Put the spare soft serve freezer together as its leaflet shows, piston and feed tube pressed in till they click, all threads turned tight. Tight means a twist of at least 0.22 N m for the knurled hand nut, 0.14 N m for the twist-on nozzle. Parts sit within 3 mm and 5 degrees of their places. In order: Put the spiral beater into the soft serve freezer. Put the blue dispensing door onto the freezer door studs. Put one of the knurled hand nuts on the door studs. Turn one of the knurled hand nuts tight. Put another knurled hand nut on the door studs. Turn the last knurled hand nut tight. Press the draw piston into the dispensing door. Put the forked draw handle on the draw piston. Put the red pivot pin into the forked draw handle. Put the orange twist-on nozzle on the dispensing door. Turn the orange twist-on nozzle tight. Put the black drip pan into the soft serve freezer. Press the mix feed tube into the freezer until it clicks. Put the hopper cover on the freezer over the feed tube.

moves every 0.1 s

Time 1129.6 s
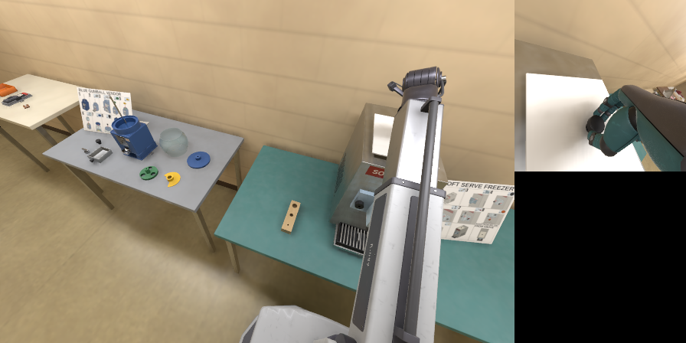C548 R635612398500600500595500532025t516526622i524566623m507566622r492529564l483531556e600570364 E521548

R501499500
hold
hold
R502503499501499500500
R502507498501498500500
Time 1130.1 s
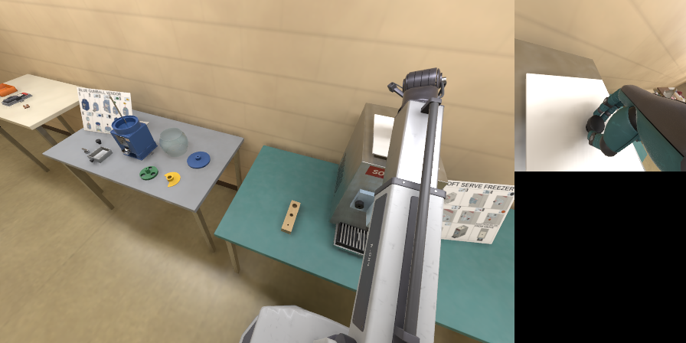C548 R636613398500600500594500533025t516526622i524566623m507566622r492529564l483531556e601570364 E521548

R502508498t501524492m499491497
R501507499500499500500
R501506500
R501505500
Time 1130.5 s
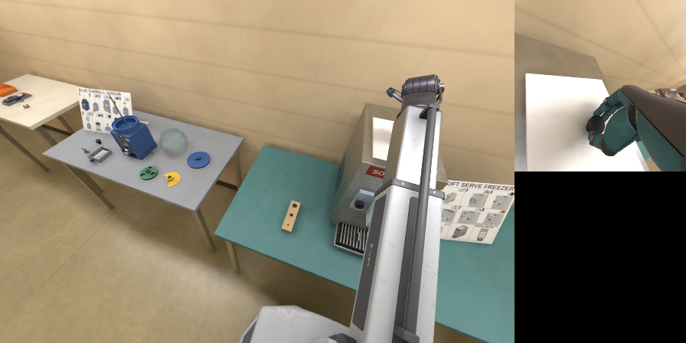C548 R636616397500600500594500534025t515526622i524566623m506566623r492529564l483531556e601573362 E521548

R501503500
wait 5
R500502500t501512496i499493498m500495498r500500499
Rt501500500i500501500m500500501r499500500l499500500
Rt500499500m500501500r499500500l499500500
Rt500499500r500500499l501500500
Rt500499500i499500500m500501499r501500500l501500500
Rt500499500i500501500
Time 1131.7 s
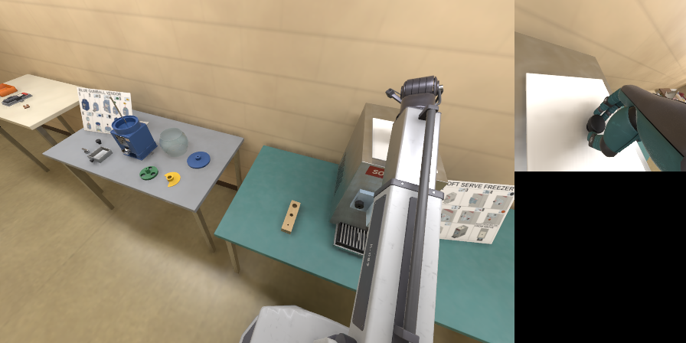C548 R636616397500600501594500534030t516524622i524569623m506569623r492528564l482531556e601574362 E521548

Rt500495500i500505500m500505500r500500501l500500501
Rt500493500i500509500m500509500r499501505l500500505
Rt500493500m500509500r499501506l500500509
Rt500496500l500501510
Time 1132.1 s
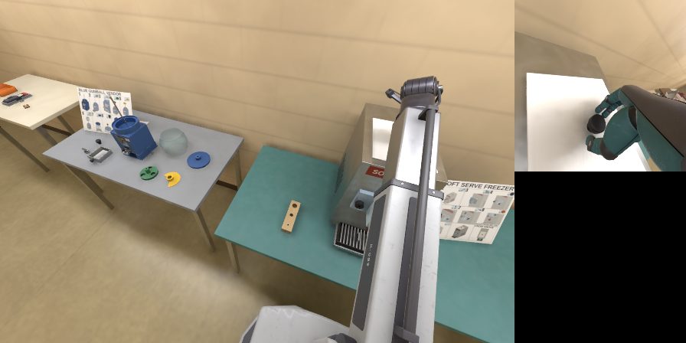C548 R636617397500600501594500534045t515517622i524578623m506578623r492529570l482531562e601574362 E521548

Rm501502500r500502507l500501505
Rr500502507l500502504
R501493500r500501504l500501502
R501481500r500500503l500501505
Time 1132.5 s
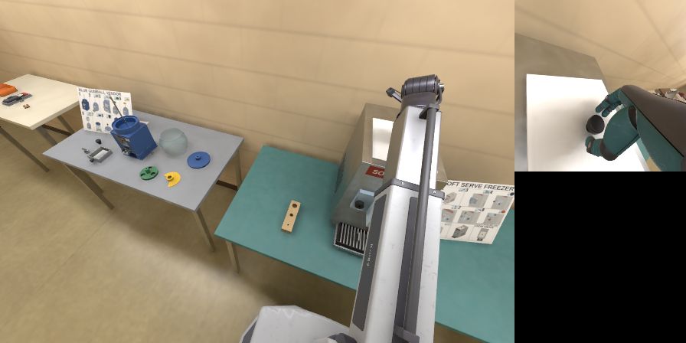C548 R636615397500600501594500534047t515516622i524578623m507579623r492531577l482532567e601573362 E521548

R501468500r500500501
R501459500
R501459501
R501465500
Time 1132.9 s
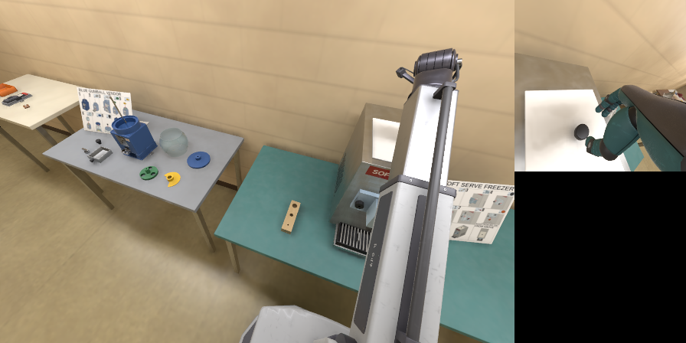C548 R636600397500600501594500534047t515516622i524578623m507579623r492531578l482533570e601560363 E521548

R501477500
R501489500
hold
hold
hold
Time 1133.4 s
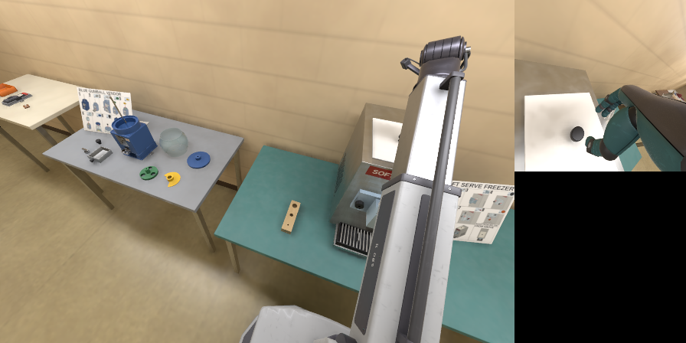C548 R636594397500600501594500534047t515516622i524578623m507579623r492531578l482533570e601554363 E521548

hold
hold
R501501501
hold
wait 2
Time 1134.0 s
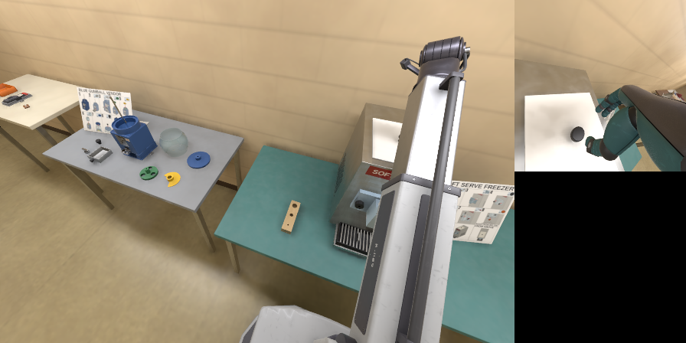C548 R636594397500600501594500534047t515516622i524578623m507579623r492531578l482533570e601555363 E521548

hold
hold
hold
hold
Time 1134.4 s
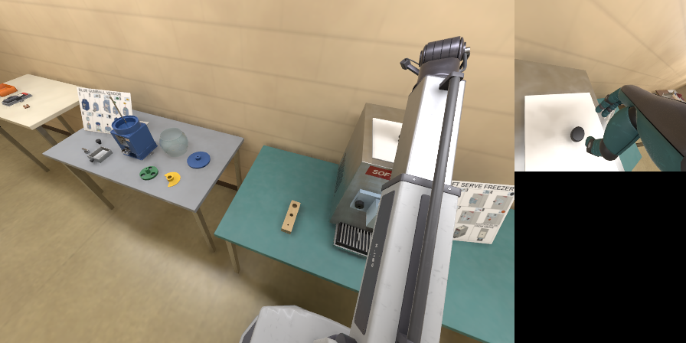C548 R636594397500600501594500534047t515516622i524578623m507579623r492531578l482533570e601555363 E521548

done
